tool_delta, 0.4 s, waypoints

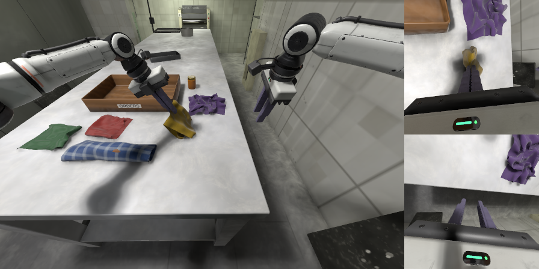R 212 301 410, 1 97 26, 0 -26 97, 36. L -121 325 467, 41 90 13, 91 -42 -2, 3. Base. Head 0 45. Camera 428, 0 71 71, 100 0 0

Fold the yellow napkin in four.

R500500500 L499464505494500500497 E499500
